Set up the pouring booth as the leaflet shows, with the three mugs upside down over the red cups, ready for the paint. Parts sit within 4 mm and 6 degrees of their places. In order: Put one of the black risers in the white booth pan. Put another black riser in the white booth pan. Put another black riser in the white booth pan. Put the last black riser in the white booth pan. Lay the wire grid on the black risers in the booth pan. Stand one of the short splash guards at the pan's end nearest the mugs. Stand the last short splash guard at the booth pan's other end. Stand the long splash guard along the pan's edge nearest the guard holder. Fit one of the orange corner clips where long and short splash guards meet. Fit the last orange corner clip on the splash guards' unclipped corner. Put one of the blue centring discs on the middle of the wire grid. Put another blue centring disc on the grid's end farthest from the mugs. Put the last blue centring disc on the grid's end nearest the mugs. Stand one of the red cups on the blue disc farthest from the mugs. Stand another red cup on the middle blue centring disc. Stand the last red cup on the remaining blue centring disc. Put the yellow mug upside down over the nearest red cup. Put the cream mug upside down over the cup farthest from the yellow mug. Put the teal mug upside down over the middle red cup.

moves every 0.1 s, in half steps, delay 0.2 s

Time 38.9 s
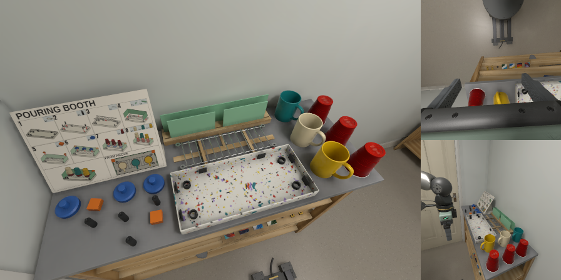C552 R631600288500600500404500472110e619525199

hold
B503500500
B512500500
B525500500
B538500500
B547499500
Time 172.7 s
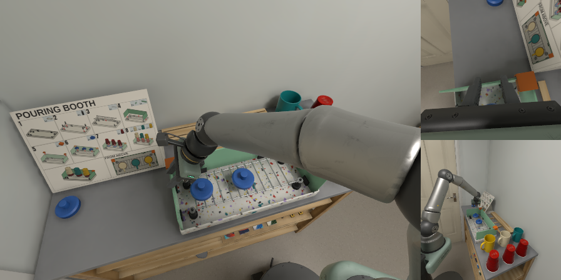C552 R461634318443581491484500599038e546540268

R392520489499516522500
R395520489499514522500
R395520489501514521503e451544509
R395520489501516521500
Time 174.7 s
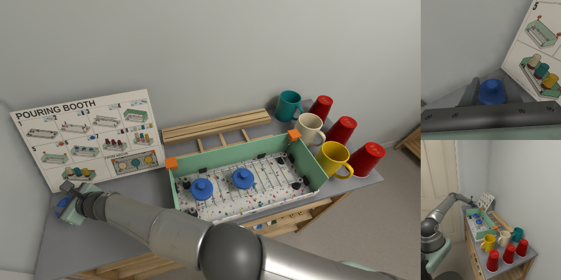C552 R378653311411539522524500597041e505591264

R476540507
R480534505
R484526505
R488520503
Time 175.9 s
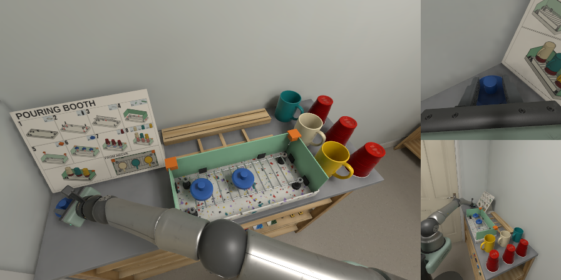C552 R372664313411539522524500597024e503607270

hold
hold
R500502500502500499496
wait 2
R502474499
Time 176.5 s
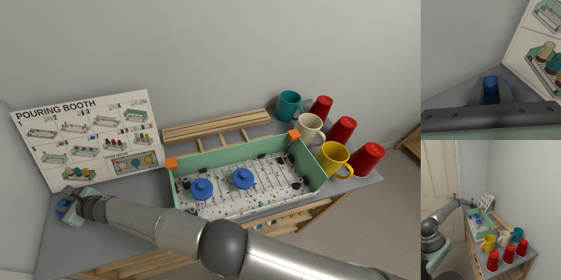C552 R372664313411539522524500597023e503607270

R504442500500500500500
R513412502
R524406504500504500500
R539408506500516500500
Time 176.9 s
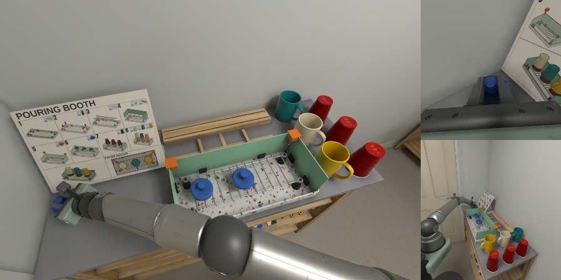C552 R373653313411539522524500597023e505597271

R553414510500528500500
R570424518500534500500e511424385
R587434524499536498500e516440380
R600446525502538499500e517458379
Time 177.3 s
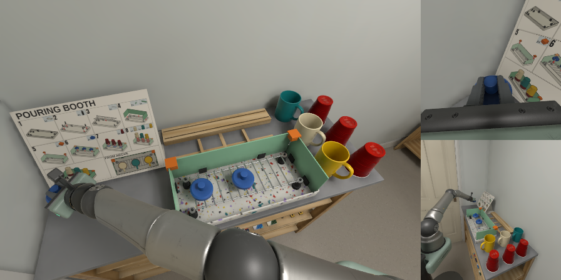C552 R385634315416539537540500592023e508578253

R606458524502538499500e519472385
R612472525500538500500e517488393
R616484525500538500500e517498405
R616494525502538499500e517506417
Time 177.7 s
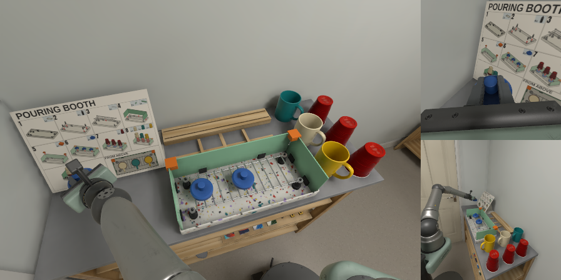C552 R408625320429539558563500577023e513570229

R617500522502538499500
R617504522502538499500
R618508524500536500500
R617510522500536500500
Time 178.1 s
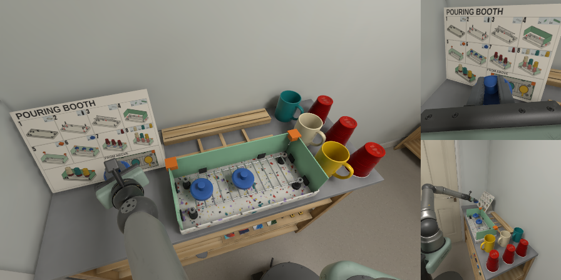C552 R434624325447539575582500557023e517571213

R619510521502538499500
R620510520502538499500
R619510521502536499500e513492483
R618510519499536498500e513484494
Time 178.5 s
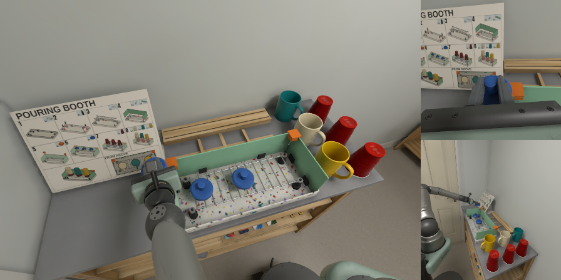C552 R460626330469539587594501533023e520571205

R618510519500536500500e512482500
R618510517500536500500e509484504
R619510518502538499500
R621510517501538497500
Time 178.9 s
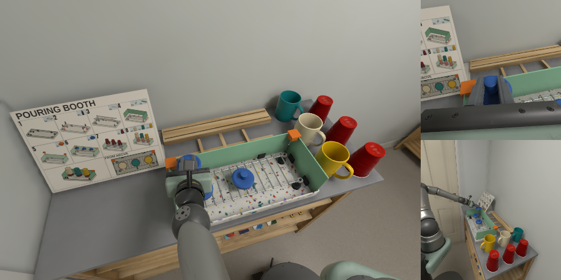C552 R486628334493539592600501507023e523568204

R620510516499536498500
R620508516500536500500
R618508517500536500500e498486527
R617508515500536500500e497484537
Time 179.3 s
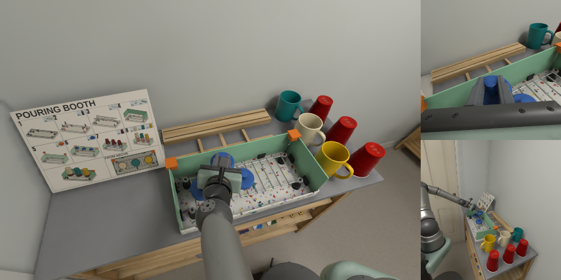C552 R516630338522539590597500476023e523566207

R619510514500536500500
R616514513500536500500
R613518512500536500500
R607530509499534498500e478504560
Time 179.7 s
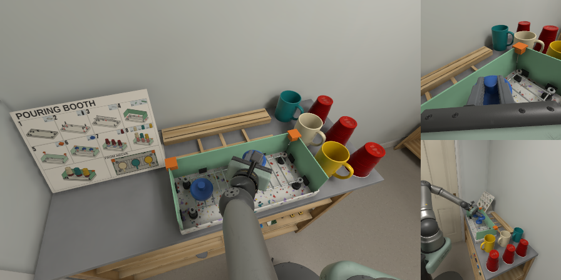C552 R539632341542539582589501454023e521564215

R594542508499532498500e474512565
R567548506500526500500e472522554
R536546501500520500500e479520546
R513530499500512500500e488510531
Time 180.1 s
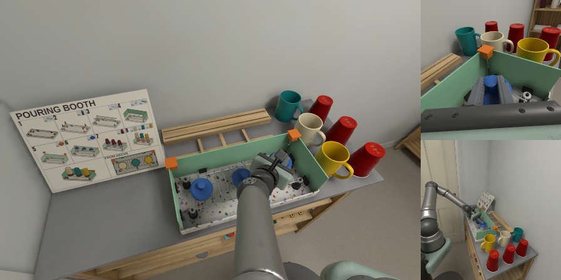C552 R559641343560539570576500435023e515567228

R503512501e497500514
hold
hold
hold
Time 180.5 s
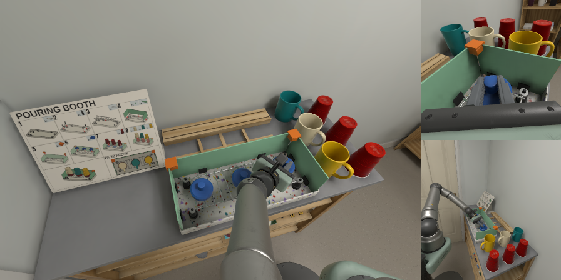C552 R561645343564539567572500431023e514568232

hold
hold
R498498501
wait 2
R501506502
R501512502
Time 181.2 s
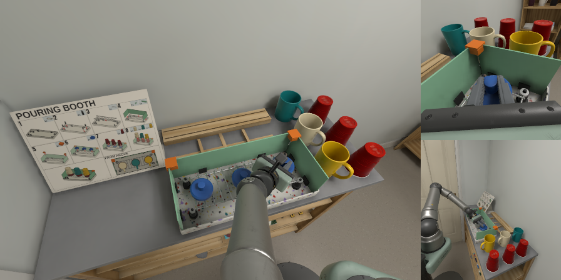C552 R560644343564539567572500431023e514568232

R500512500
R502512499
R502512499
R500514500
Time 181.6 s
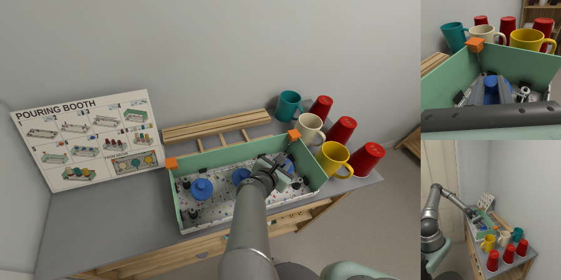C552 R560647343564539567572500431023e512570232

R498512501
R498510501
R500506500
hold
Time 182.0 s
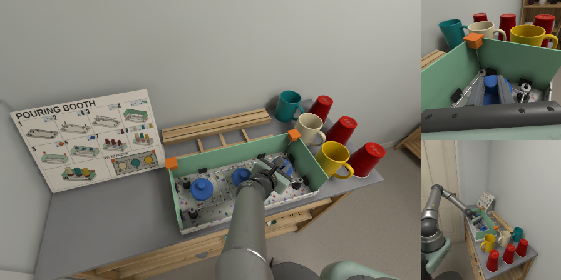C552 R560649343564539567572500431023e511572233

hold
R498504501497500499512
hold
R500502500500500500500
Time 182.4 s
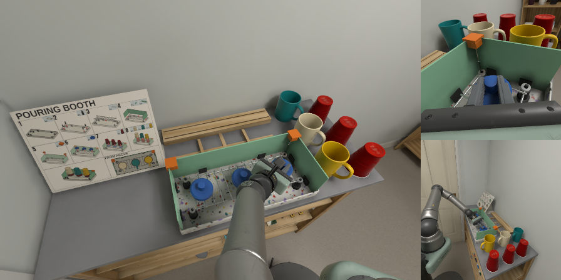C552 R560650343564539566572500431035e511572233

hold
hold
hold
R491478489
R485456483
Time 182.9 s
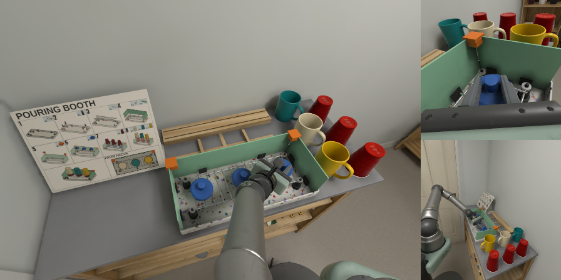C552 R560650343564539566572500431035e511573233

R501442490497496502500
R523440507496490505500
R541454522491482508500
R548474532486474511505
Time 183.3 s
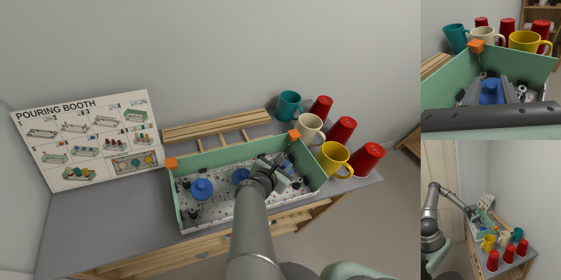C552 R560640341562541567574500433035e519561229

R554486537484470512500
R554492537483470510507
R553496536482472509500
R553496536482472509506e511486559
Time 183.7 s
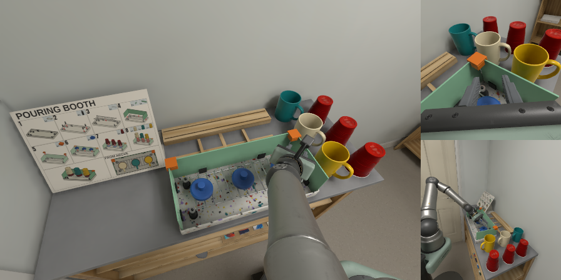C552 R571635348544553573585500448047e524554234

R553496536482470509500
R553494536482470509507
R554494535481470507500
R556496534480470505507
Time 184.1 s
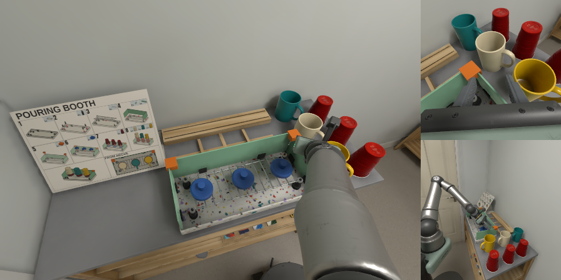C552 R582634356524565572595500468060e530548250

R554496535479470504500
R553494533480472503506
R555492532480472503500
R553494533479470501507e541506578
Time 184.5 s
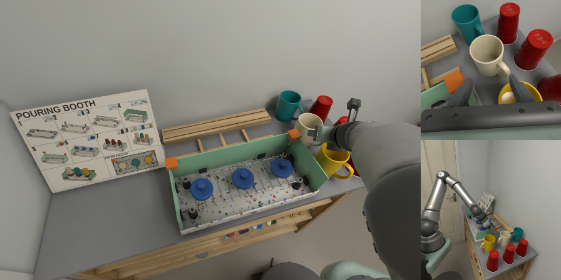C552 R594633364506577564600500491073e548538266

R558494533480470498500
R557494531480472498505
R558494533479472496500
R558496533481472495500
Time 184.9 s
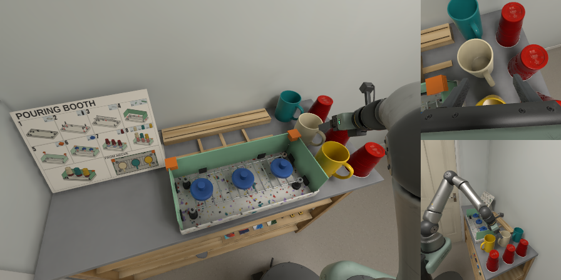C552 R607632371494586551599500513085e557541284

R558498533481472495500
R559500532480470494500
R554508530481472493500
R547514527486476492500
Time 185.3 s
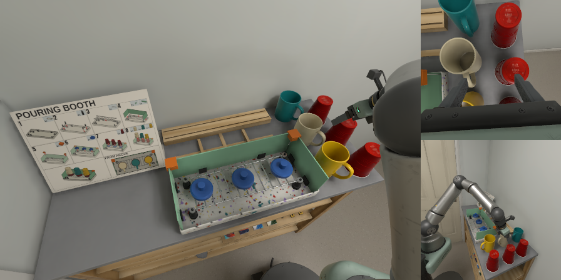C552 R621631379487594533593500537085e566548301

R533520520490480495500
R519524512492486495500
R508516505495492496500
hold
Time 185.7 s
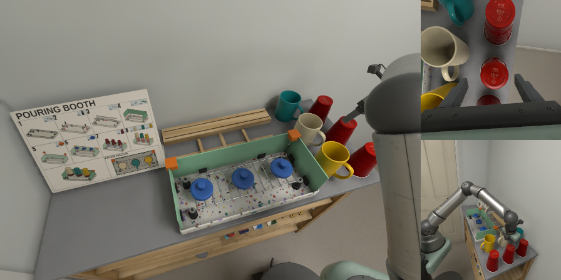C552 R629634383487597522587500550085e573555311

hold
hold
R500522504
R500546507501498502500e499522517
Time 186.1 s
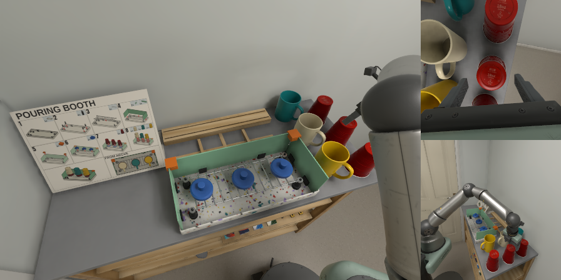C552 R629636384488597521585500552085e573556311

R498550508
R496542505
R497532502
R499526503
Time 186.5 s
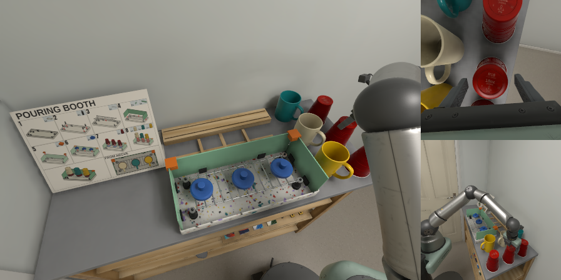C552 R629645385487597521585500553085e573560315

hold
R500504500
R500500500502500499482
hold
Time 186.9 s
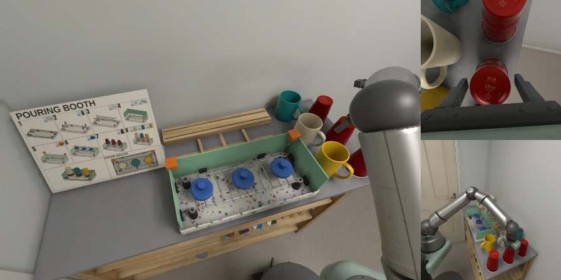C552 R628649385487597521585500553085e573561316

R500498500500500500500
hold
R500500500
hold
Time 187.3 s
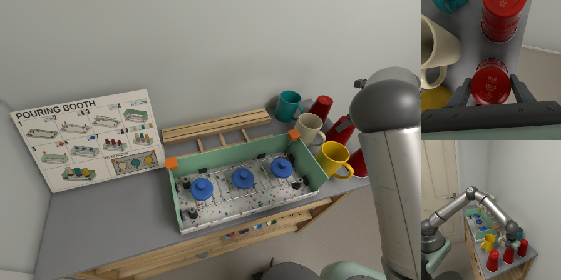C552 R628649385487597521585500553067e573561316

hold
R500472500
R500442500
R499422498500496500500
R500418500500490500500
R499426498500478500500e510480487
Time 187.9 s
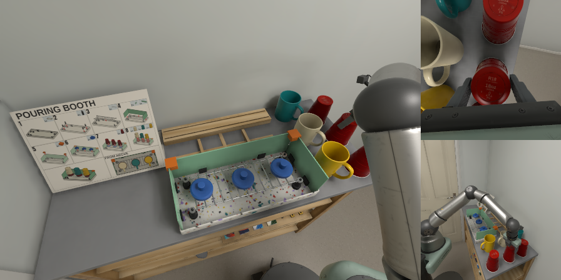C552 R628640385487597521585500553067e573557312

R496440498500468500500e515484491
R489450497500462500500
R484452493500462500500
R476458487500462500500
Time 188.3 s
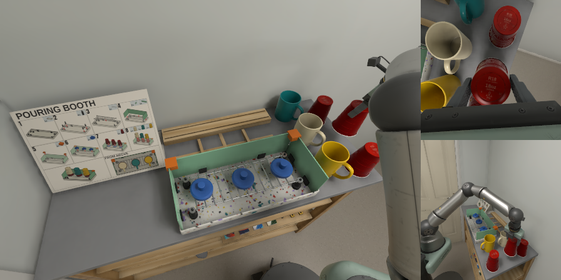C552 R628625385483597518573500568067e576552309

R466464483500462500500
R458474481498462501500
R454480479498462501500
R453486477500462500500
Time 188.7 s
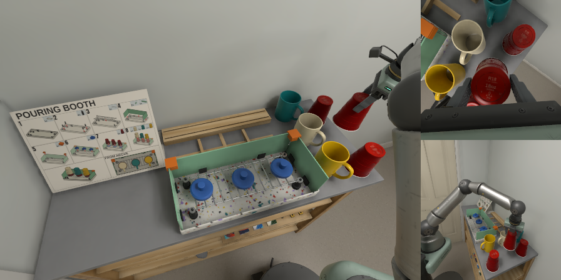C552 R622616382479597513550499586067e577548304

R452492475500464500500
R450496477500464500500
R451498478500462500500
R450498477500462500500e484490482
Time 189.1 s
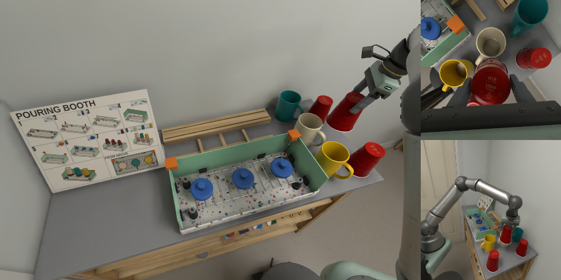C552 R611614377476597506524500597067e574544298

R450498477498462501500
R452498475498462501500
R455500476500462500500
R451498478500464500500
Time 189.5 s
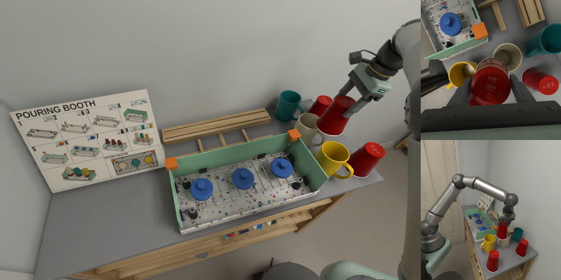C552 R600613372475597499494500600067e571541293

R451498478500464500500
R453500477500462500500
R452498475500462500500
R452498475500462500500
